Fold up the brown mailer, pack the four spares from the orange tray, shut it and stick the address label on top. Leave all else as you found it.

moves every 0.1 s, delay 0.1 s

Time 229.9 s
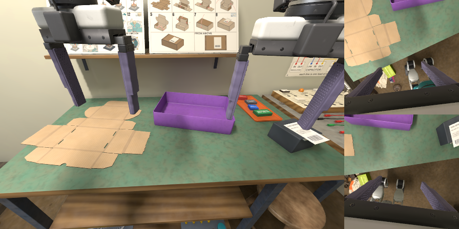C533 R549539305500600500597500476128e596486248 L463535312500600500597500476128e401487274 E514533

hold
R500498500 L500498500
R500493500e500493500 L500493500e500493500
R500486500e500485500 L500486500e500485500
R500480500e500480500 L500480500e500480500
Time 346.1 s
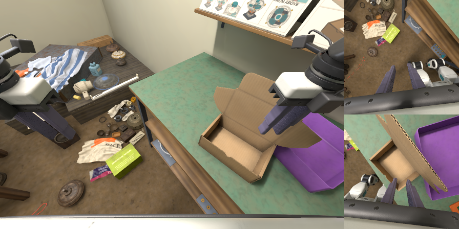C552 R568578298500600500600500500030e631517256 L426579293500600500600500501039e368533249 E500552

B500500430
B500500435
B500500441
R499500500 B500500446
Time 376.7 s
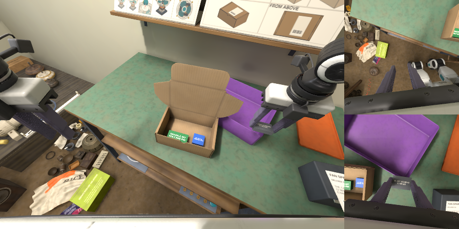C552 R571595310505599512595499469059e630525260 L425579293500600500600500501039e368533249 E500552

R442504498499498501500e472493545
R444502506502499500500e465492546
R445501515504499499500e459493545
R445501521506500499500e454494542
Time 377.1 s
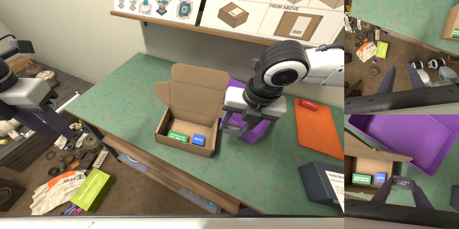C552 R546597312506599514596499470059e614522281 L425579293500600500600500501039e368533249 E500552

R446500525507500499500
R446500525506500499500
R446500525506500499500
R449503524507499499500
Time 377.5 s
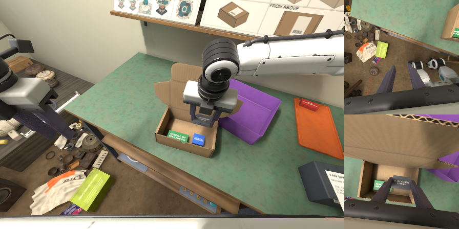C552 R522597323508597523595499470059e590522296 L425579293500600500600500501039e368533249 E500552

R458512520506499499500e455506515
R469524515504500499500e465511510
R482539510503500500500e478519506
R493549505e490526504
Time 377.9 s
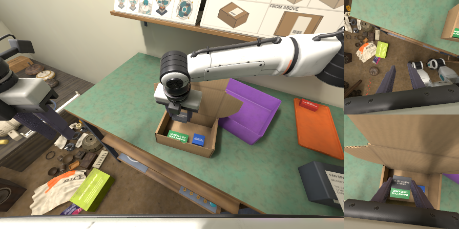C552 R507607329510595529595499470059e573527301 L425579293500600500600500501039e368533249 E500552

R499546502e496526501
R500537500e498519500
R501521500
hold
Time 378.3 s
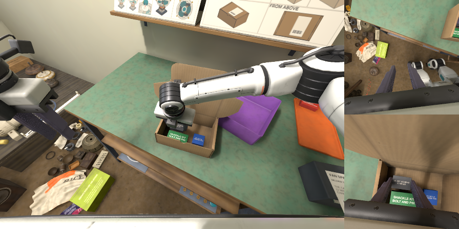C552 R506623330510595530595500470059e571535301 L425579293500600500600500501039e368533249 E500552

hold
hold
R500500500500500500520
hold
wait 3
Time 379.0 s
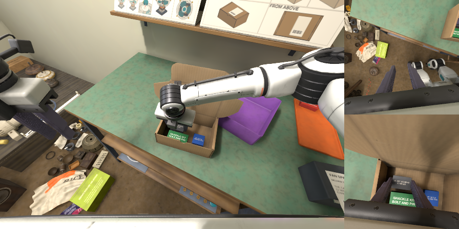C552 R506623330509595530595500470062e571535301 L425579293500600500600500501039e368533249 E500552

hold
R500495500
R500473500
R501450500
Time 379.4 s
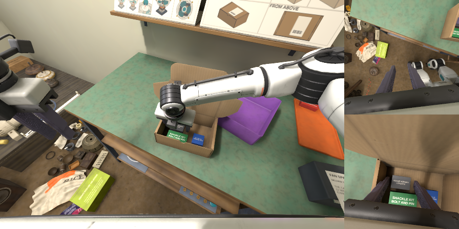C552 R507621330510595529595500470079e572533301 L425579293500600500600500501039e368533249 E500552

R507445497
R516454492498500500500e521472494
R530470485496502501500
R542483479494503502500
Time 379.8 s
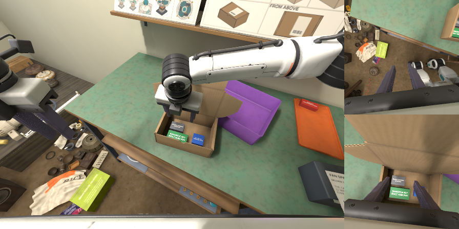C552 R512599327509596528595500470079e582522299 L425579293500600500600500501039e368533249 E500552

R551493475493503502500
R556498473493503502500
R557500472493503502500e556501466
R557500472492503502500e553501460
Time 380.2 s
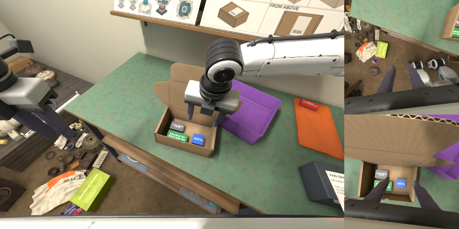C552 R534596316506598519594501466079e607522287 L425579293500600500600500501039e368532249 E500552

R558500474492503502500e550504454
R559500478493504501500
R561499485498504499500
R562499492502503497500
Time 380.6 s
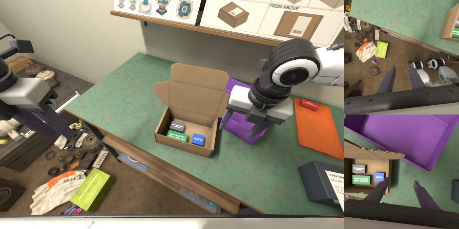C552 R560596306504599509592500461079e628525265 L425579293500600500600500501039e368533249 E500552

R563498499504503496500
R564498504505503496500
R564499508506503496500
R564500511506504496500
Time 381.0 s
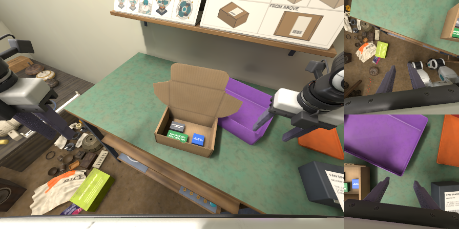C552 R588595307508598516590500457079e637529241 L425579293500600500600500501039e368533249 E500552

R563500515506504495500
R562500518506503495500
R560500522507503496500
R559499526507504496500
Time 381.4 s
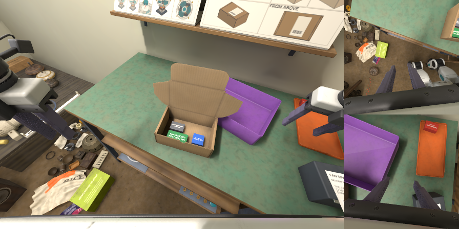C552 R616595314515596524588499453079e639531229 L425579293500600500600500501039e368533249 E500552

R556499531507504495500
R553500536507503495500
R550500541507503496500
R548501544507504496500
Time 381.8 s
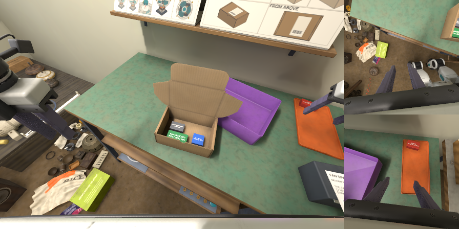C552 R641595328522592533585499448079e639531233 L425579293500600500600500501039e368533249 E500552

R545503547507504496500e495495533 Le499500500
R543506548507503496500e492494538 Le499500500
R541508550507503495500
R537512550506503496500
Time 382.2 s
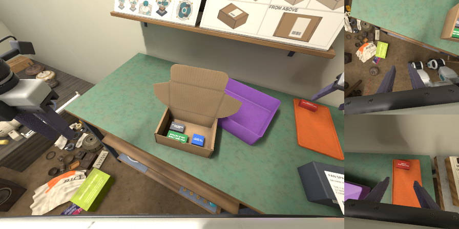C552 R661598348528587540582499443079e635531250 L425580293500600500600500501039e368533249 E500552

R529522543506502497500
R521528532505502497500
R511520518
hold
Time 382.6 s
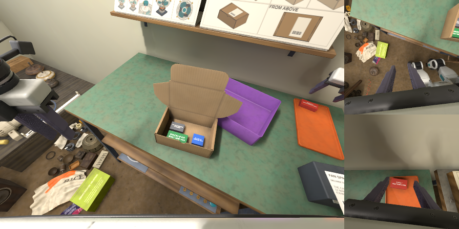C552 R673607364533584544581500441079e628536265 L425579293500600500600500501039e368533249 E500552

R498500503
hold
R499503501501500500503
R499512501
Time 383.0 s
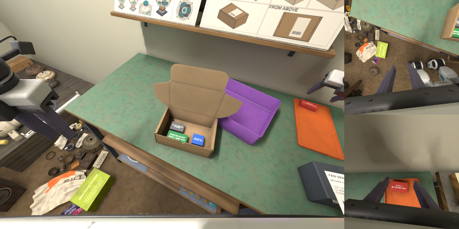C552 R673608365533583545581500441079e628536265 L425579293500600500600500501039e368533249 E500552

R499523500
R499527500
R500527500
R500522500e495507507
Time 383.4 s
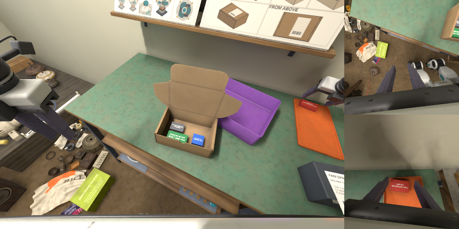C552 R673617365533583545580500441082e626541267 L425579293500600500600500501039e368533249 E500552

R499516500
hold
R500502500
hold
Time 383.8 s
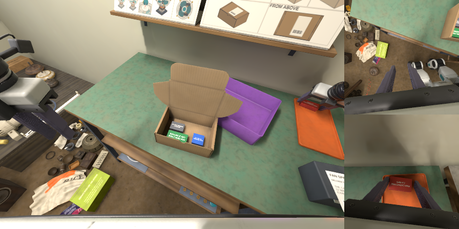C552 R673622365533583545581500441082e625541268 L425579293500600500600500501039e368533249 E500552

hold
R500500500499499500497
hold
R500500500500500500500
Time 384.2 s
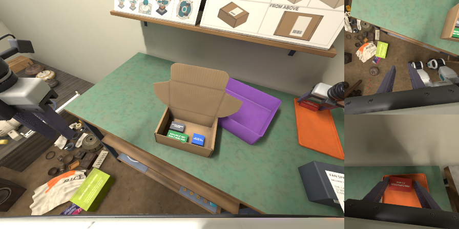C552 R673622365533583545581500441082e624541269 L425579293500600500600500501039e368533249 E500552

hold
R500500499500500500497
hold
R500500500500500500497
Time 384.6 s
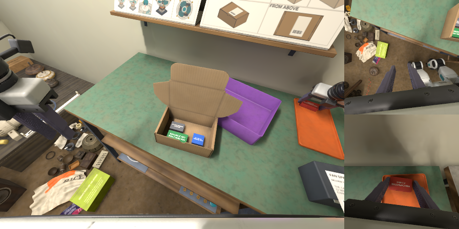C552 R673622365533583545581500441076e625541268 L425579293500600500600500501039e368533249 E500552

hold
R500500500500500500497
R500500500
R500500500500500500497
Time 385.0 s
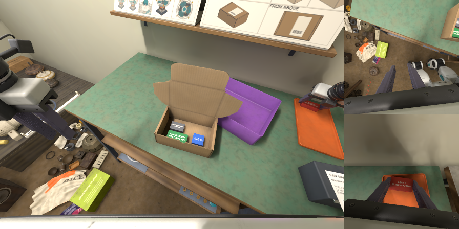C552 R673622365533583545581500441070e625541269 L425579293500600500600500501039e368533249 E500552

hold
R499496500500500500497
R498476498
R495455494500500500497
R485454481498499501500
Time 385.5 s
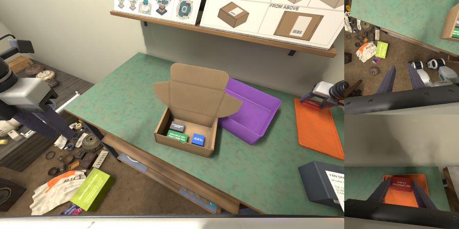C552 R672615364533583545581500441069e628536264 L425579293500600500600500501039e368533249 E500552

R474464469496497502500
R467471462495496503500
R463475459495496503500
R460482458495496503500
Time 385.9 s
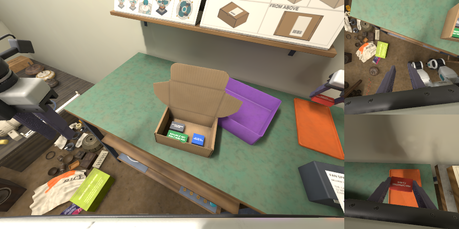C552 R660599350529586542583499445069e636530245 L425579293500600500600500501039e368533249 E500552

R458489458494496503500
R455494459494496504500
R452499460493496504500
R449501463493495504500
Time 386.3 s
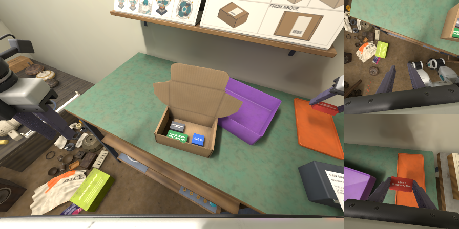C552 R642594332523590537586498450069e639531232 L425579293500600500600500501039e368533249 E500552

R446502467493495504500
R444501471493495504500
R442501475493495504500
R440502479493495504500
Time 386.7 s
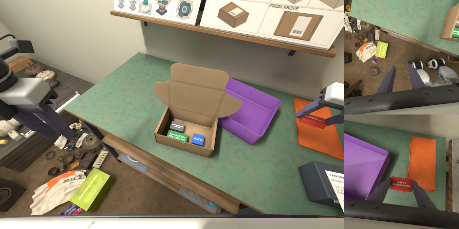C552 R618594318517594530590498456069e639531230 L425579293500600500600500501039e368533249 E500552

R439502483493496504500
R438502487493496504500e494491536 Le499500500
R438502491493495503500e491487542
R438501494494495503500 Le499498499
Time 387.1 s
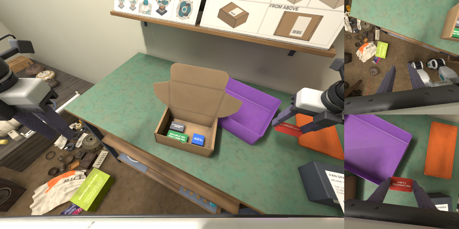C552 R592595311511597522593498462069e636528245 L425579293500600500600500501039e368534249 E500552

R439502496494496504500
R439503500494496504500
R440504505496496503500
R443503515505497499500
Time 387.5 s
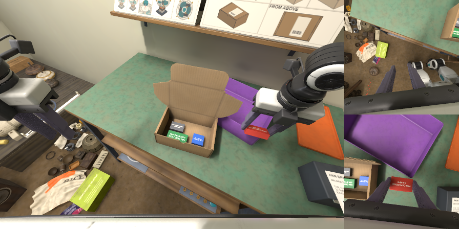C552 R565596310506599514595499469069e625524268 L425579293500600500600500501039e368533249 E500552

R446501525516499496500e457493549
R449500532522499494500
R452502535522499494500
R459511530519500495500
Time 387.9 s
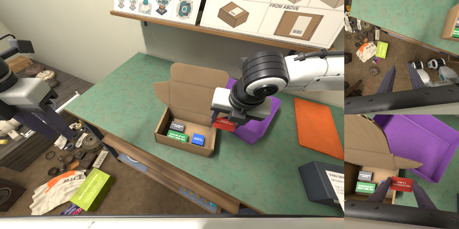C552 R541596321513592537595499470069e603522289 L425579293500600500600500501039e368533249 E500552

R469523523516500496500
R482538514510499498500e472523515
R493549507e484526508
R499547503 Le500498499
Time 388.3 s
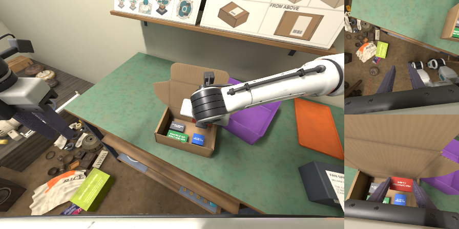C552 R529609329517583553595500470069e588531297 L425578293500600500600500501039e368533249 E500552

R500537500
R501521499
hold
hold
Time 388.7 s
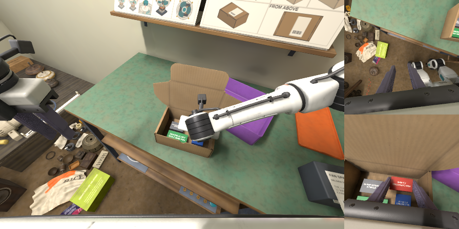C552 R529623329517583554596500471069e587537298 L425579293500600500600500501039e368533249 E500552

hold
hold
R500500500500500500515
hold
hold
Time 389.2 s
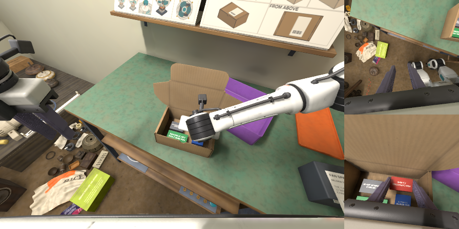C552 R529623329516583553596500471070e587537298 L425579293500600500600500501039e368533249 E500552

hold
R500486500
R500462501
R502447499
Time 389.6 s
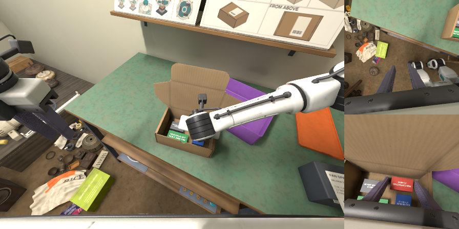C552 R529618329516583553596500471084e589533297 L425579293500600500600500501039e368533249 E500552

R507446495e514469493
R516454487494497500500e525469486
R525464478483492502500e542475474
R533472471476489503500e553482464
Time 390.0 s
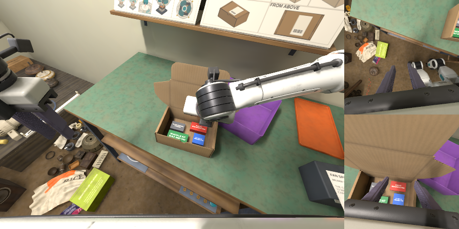C552 R534596325514587548597499474084e601521290 L425579293500600500600500501039e368533249 E500552

R539477465474487504500e553491457
R541479462474487504500
R542479461474487504500
R533483469479490503500
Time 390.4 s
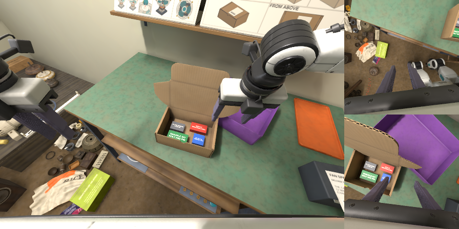C552 R551585310503599514600498494084e622518272 L425579293500600500600500501039e368533249 E500552

R516492485
R504499497497499500500
hold
hold
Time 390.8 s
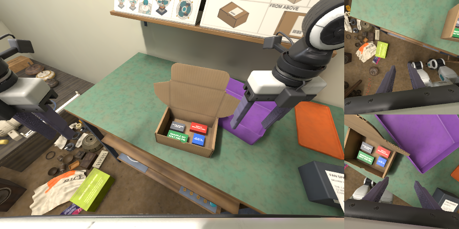C552 R558582304499600500600501502084e624519269 L425579293500600500600500501039e368533249 E500552

B498500496
B491500483
B482501466
R501500498 L501499499 B474501451
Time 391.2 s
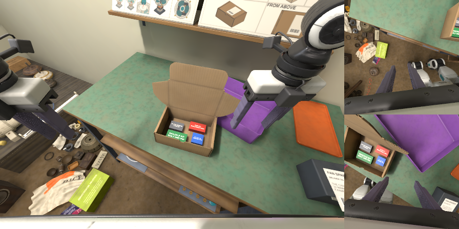C552 R558582304500600500600500501084e625519265 L425579293500600500600500501039e369533249 E500552

R501500498 L501499499 B469501442
R501500499 L501500500 B467502437
B467502438
B471502444
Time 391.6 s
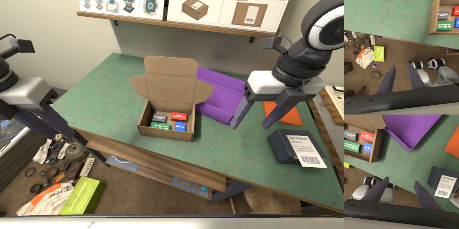C552 R558582304500600500600500501084e625519264 L425579293500600500600500501039e369533251 E500552

B477501456
B486500471
L499500501 B494500488
R499500502 L499500500
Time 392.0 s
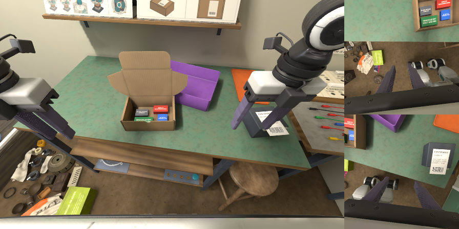C552 R558582304500600500600500501084e624519269 L425579293500600500600500501039e368533250 E500552

hold
hold
L500500500
hold
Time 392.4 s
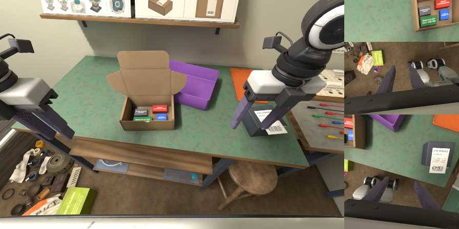C552 R558582304500600500600500501084e624519269 L425579293500600500600500501039e368533249 E500552

hold
hold
R488501521506486506497 L505497522499514501500
R476501541512473512500 L510495544499529501500
R473502549513468514500e500505502 L513495552498534501500e523494544
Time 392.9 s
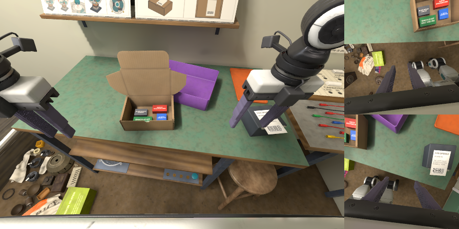C552 R554582311493600506599506516084e624521270 L427578300500600500599500486039e372534259 E500552

R472501548514468514500e498511505 L512494551499534502500e524482540
R471499547515468515497e496516508 L511492551500534502500e525478535
R471500546515468515500 L511493552500534501500e528479533
R471499546515468515497 L511494552499534502500e531480531
